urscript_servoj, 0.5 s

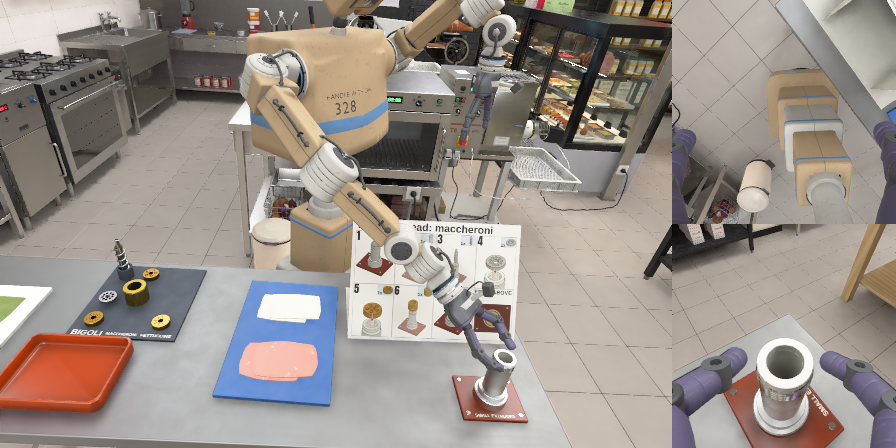R joints 68 19 -115 46 0 -24 -157, 683 -272 141, 85 1 -53, 1 -100 1, 53, tips 0 -35 146, 0 34 146. L joints 136 4 -118 87 -70 46 -101, 393 116 436, 0 0 -100, 0 -100 0, 126, tips 0 75 146, 0 -74 147. Torso joints 685. Base. Camera 735 -926 766, -51 68 -53, 78 62 6
servoj([1.1812, 0.3346, -2.0080, 0.7974, -0.0065, -0.4215, -2.7420]) # right
rq_move(148) # right
set_thumb([0.000, -0.035, 0.146]) # right
set_index([0.000, 0.034, 0.146]) # right
servoj([2.3664, 0.0741, -2.0571, 1.5130, -1.2160, 0.8108, -1.7541]) # left
rq_move(0) # left
set_thumb([0.000, 0.075, 0.146]) # left
set_index([0.000, -0.074, 0.147]) # left
set_torso([0.685])
set_base([0.000, 0.000, 0.0000])

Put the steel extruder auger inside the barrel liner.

servoj([1.2667, 0.4100, -1.9914, 0.9700, -0.0721, -0.4920, -2.7367]) # right
set_base([0.000, 0.000, -0.0001])
